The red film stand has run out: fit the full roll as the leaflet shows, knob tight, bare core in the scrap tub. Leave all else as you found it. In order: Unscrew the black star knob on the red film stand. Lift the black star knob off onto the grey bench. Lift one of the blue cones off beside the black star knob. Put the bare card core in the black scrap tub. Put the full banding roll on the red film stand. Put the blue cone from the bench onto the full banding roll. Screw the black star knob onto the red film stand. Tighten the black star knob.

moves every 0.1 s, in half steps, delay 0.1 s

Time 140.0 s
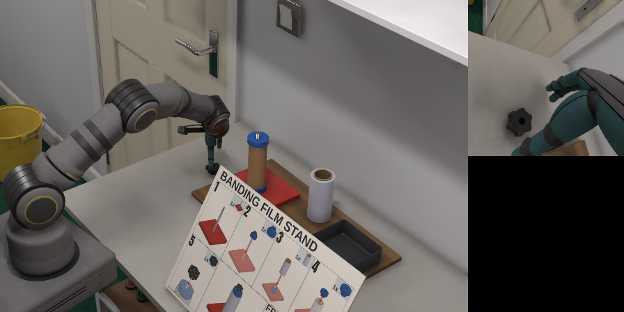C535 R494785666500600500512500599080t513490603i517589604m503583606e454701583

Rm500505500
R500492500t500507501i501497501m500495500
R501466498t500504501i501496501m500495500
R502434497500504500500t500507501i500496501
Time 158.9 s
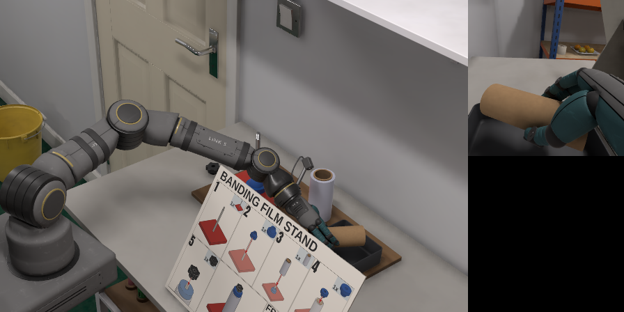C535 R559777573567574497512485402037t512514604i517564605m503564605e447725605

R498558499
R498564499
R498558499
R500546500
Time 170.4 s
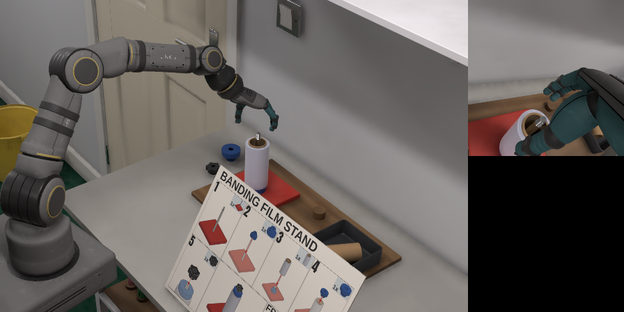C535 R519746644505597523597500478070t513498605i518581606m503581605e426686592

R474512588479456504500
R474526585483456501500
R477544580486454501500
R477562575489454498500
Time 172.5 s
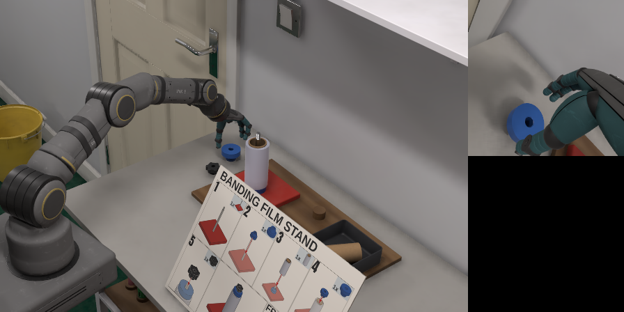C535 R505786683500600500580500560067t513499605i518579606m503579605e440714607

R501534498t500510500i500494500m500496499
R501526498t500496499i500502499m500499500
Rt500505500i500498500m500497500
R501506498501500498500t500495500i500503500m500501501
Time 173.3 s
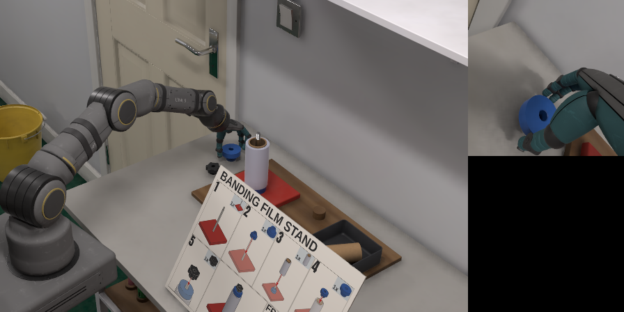C535 R505793683500600500580500560063t513502605i518577606m503577605e440717608

Rt500503500i500497500m500495500
hold
Ri500497500m500495500
Rt500503500i500497500m500495500
Rt500503500i500497500m500495500
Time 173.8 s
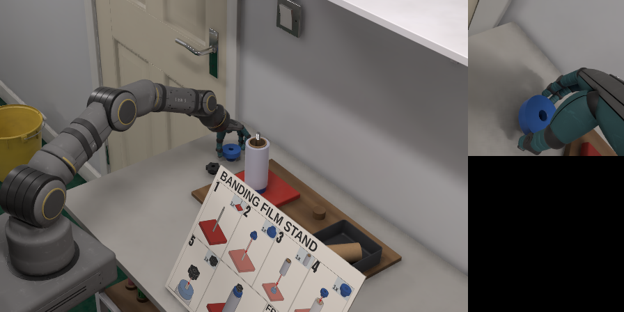C535 R506793683500600500580500560057t513504605i518575606m503573605e440717608

Rt500503500i500497500m500495500
Rt500503500i500497500m500495500
Rt500503500i500497500m500495500
Rt500499500i500496500m500501500
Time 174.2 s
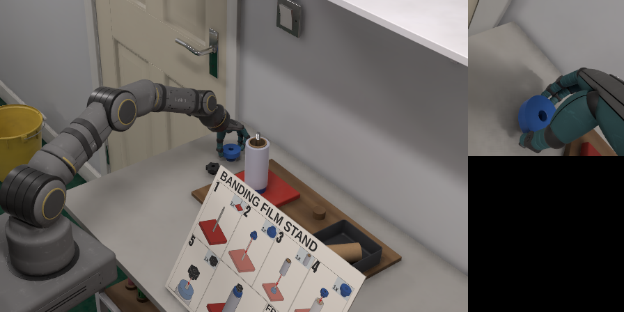C535 R506793682500600500580500560050t513507605i518571606m503567605e440717608

Rm500501500
Ri500496500
Ri500495500
Rt500499500i500495500
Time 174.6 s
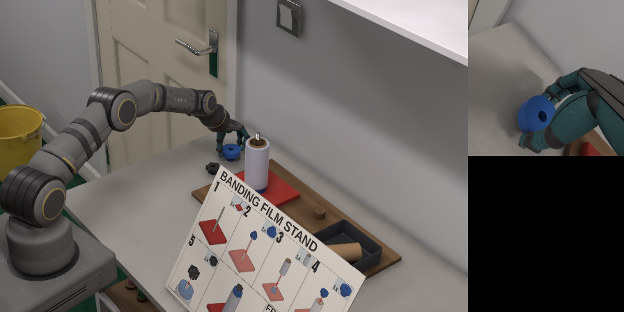C535 R506793682500600500580500560049t513506605i517567606m503568605e440717608

Rt500503500i500498500m500498500
Rt500513499i500494499m500496499
Rt501521498i500490498m500493499
R500496500t501522497i500488497m500494498
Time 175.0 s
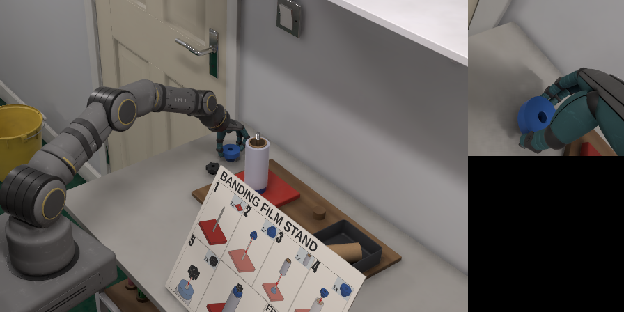C535 R506793682500600500580500560046t513507605i518565606m503566605e440717608

R500492500t502522497i500485497m500491498
R501474498
R502446497i499485497
R505416489
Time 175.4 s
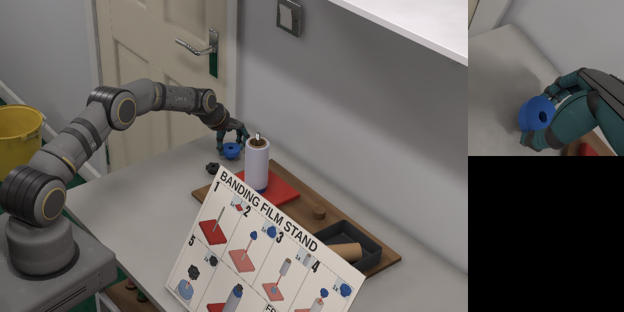C535 R506791683500600500580500560044t513508605i518565605m503565605e440717608

R507394476
R512382461
R518380448
R522382438
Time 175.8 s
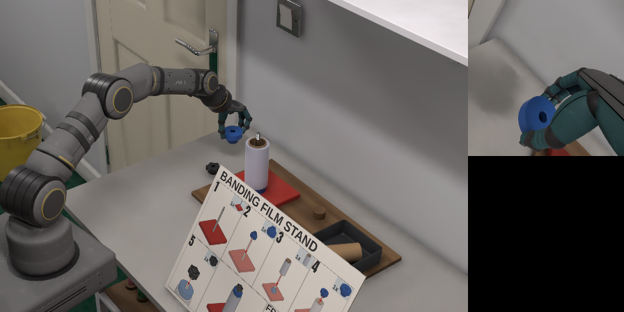C535 R507774679500600501580499560044t513508605i518564605m503565605e439707604

R522384434
R523386432
R524388430
R528400421
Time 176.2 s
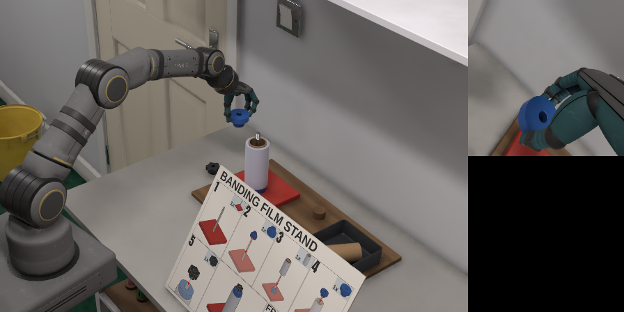C535 R511755668501600501580499560044t513508605i518564605m503565605e438695595

R533416408
R536442395
R540468389
R534490399
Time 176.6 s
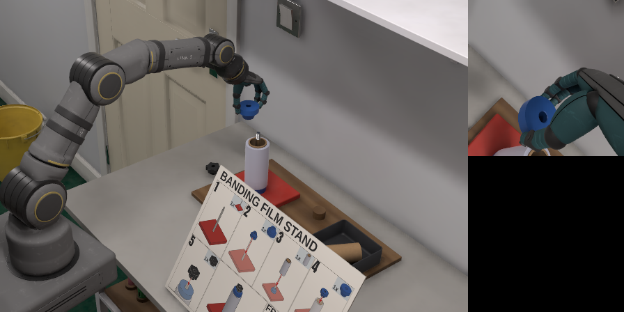C535 R516742653500600501580499560044t513508605i518564605m503565605e438687585

R528502416
R519504446
R511502471
hold
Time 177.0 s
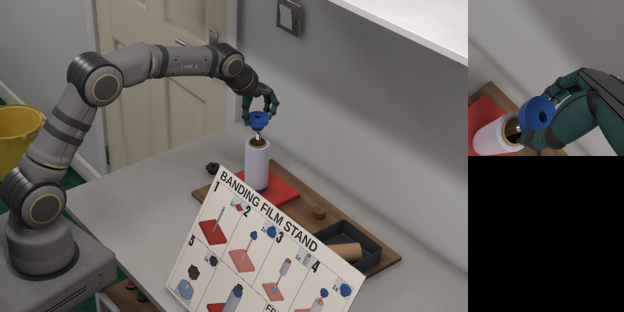C535 R521742640500600501580499560044t513508605i518564605m503565605e438683578

hold
hold
R500502500
R499508502
R499516502
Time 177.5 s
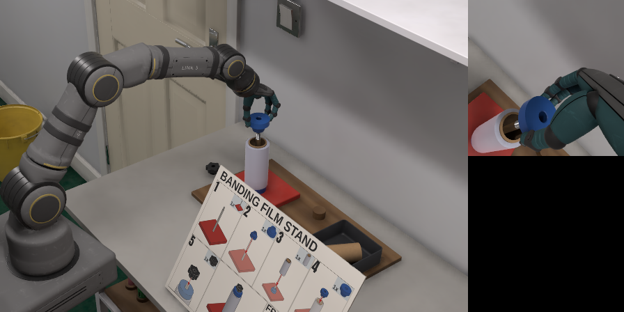C535 R521742640500600500580500560044t513508605i518564605m503565605e438682577

R500524500
R500536500t500522496
R501544498
R500546500
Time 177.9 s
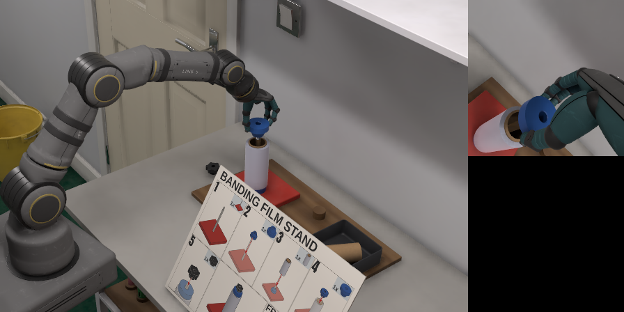C535 R521747640500600500580500560044t513508604i518564605m503565605e438683578

R500542500
R498538499
R501532498
R499522497
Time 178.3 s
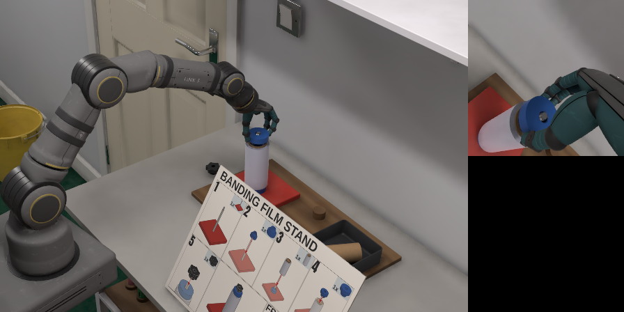C535 R521754640500600500580499560044t512508604i518565605m503566605e440684579

hold
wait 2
Rt501516498i499489498m501494499
R501500498500498500500t500506500i500496500m500498500
Rt500499500i500501500m500501500
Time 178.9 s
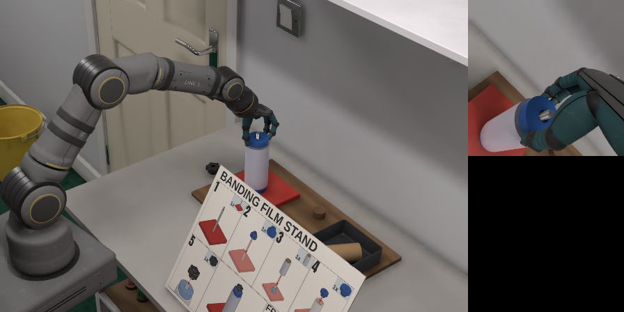C535 R521756640500600500580499560044t513508604i518565605m503566605e440685579

R501498498t500499500i500501500
R501492498t500498500i500502500m500502500
R500482500t500498500i500502500m500502500
R500464500t500495500i500507500m500506500
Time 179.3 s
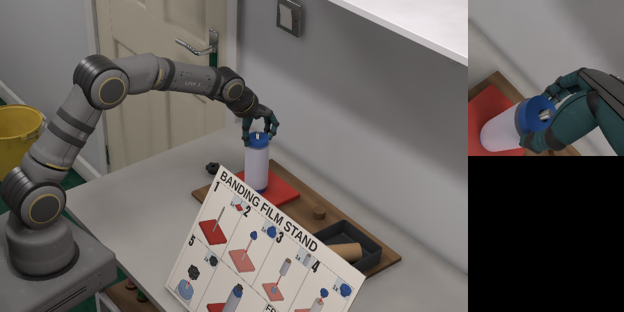C535 R521756640500600500580499560049t513506604i518567605m503568605e441685579

R500446500t500491500i500512500m500511500
R500442500i500512500m500511500
R501448498t500496500
R500466500
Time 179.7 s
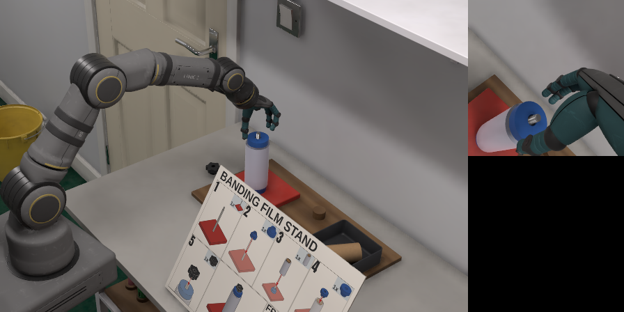C535 R521749640500600500580499560067t513498604i518578606m503577605e439683578

hold
hold
hold
R501500498
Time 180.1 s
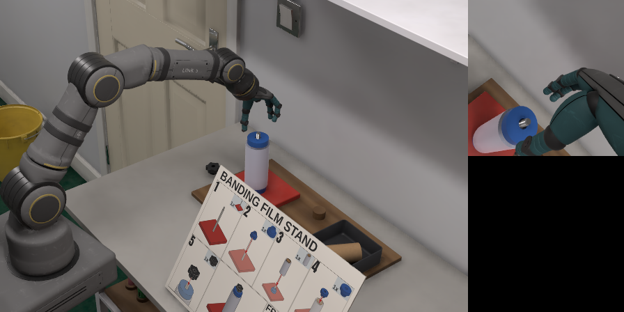C535 R521744640500600500580499560070t513498604i518581606m503580605e438683577

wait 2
Rt500498500i498502500m500488498
Rt500495500i497505499m501467485
Rt500493499i496507498m502460469
Rt500494499m502469461
hold
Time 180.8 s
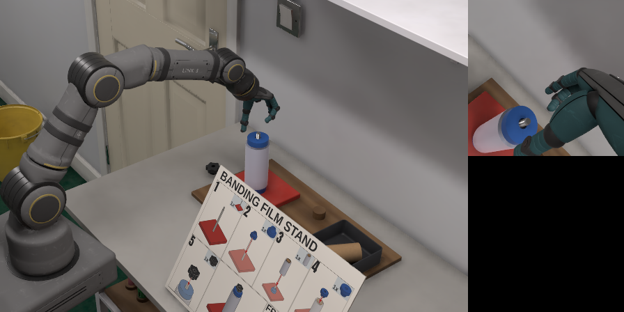C535 R521744640500600500580499560062t513493604i515585605m504550592e438683577

Ri499502500
Ri499501500m500499495
Rm500500498
hold
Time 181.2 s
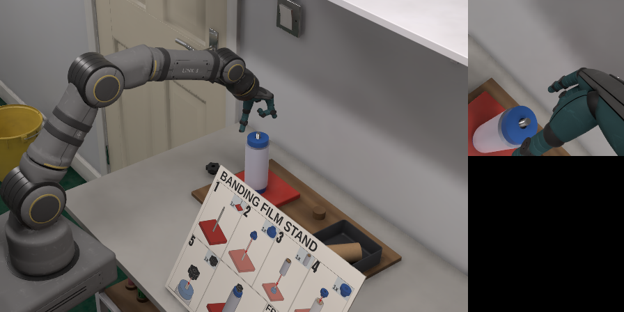C535 R521744640500600500580499560061t512490603i513590604m505536564e438683577

R493498507500494500500t500505501i500490501
R481492519499484502500t500511501
R464490536499472502500t500508501i500492501
R449492553500464500500t500506500i500496500
R437504564500458500500t500501500i500496500
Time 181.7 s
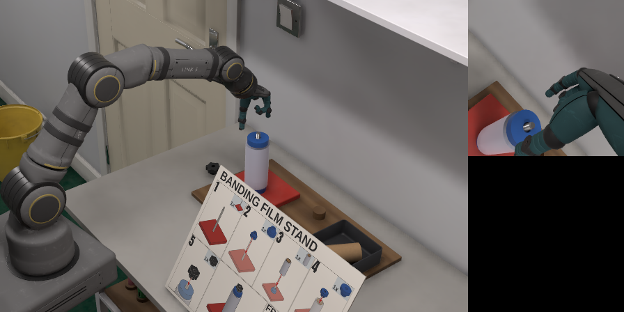C535 R518744642500600500575500566047t513498605i513580605m505536563e438683577

R433518567500456500500t500508501i500490501m500500499
R438542563500454500500t500503500i500498500m500501500
R445566555500454500500t500501500i500502500m500501500
R452590548502456501500m500500501
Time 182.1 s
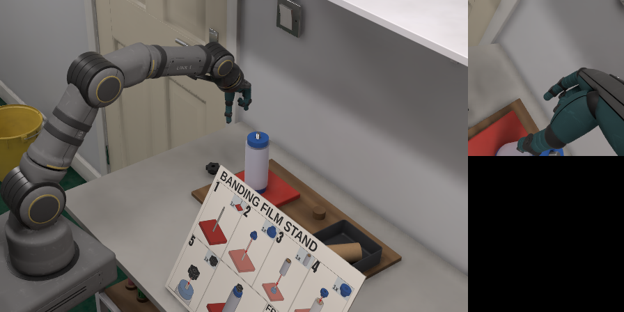C535 R508746653500600500557500582039t513503605i513572606m505537562e439683578

R458606542502460501500
R463616538502462501500
R464618536500462500500
R467618534500464500500
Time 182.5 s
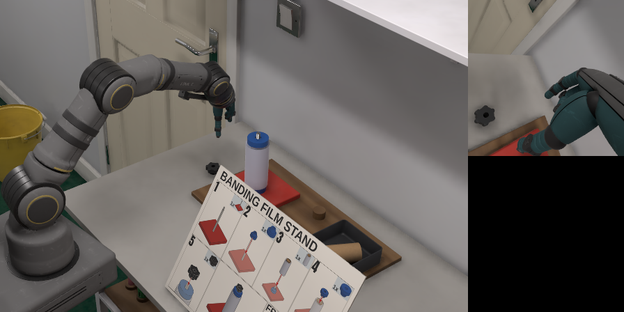C535 R500762660500600500536500593043t513501605i513577605m505537563e445688580

R471614529500468500500
R479600522502476501500
R485580512
R494554506
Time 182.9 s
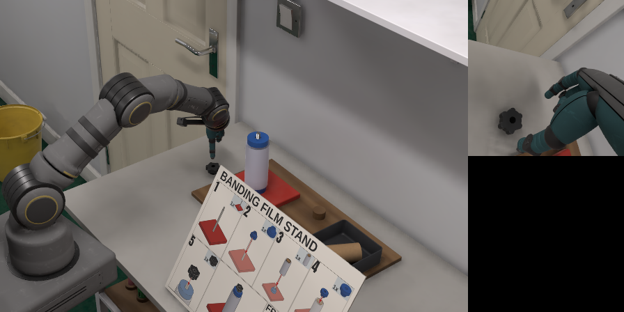C535 R495781665500600499518501598043t513501605i513577605m505537563e452698583

R497528501500498500500
hold
hold
hold
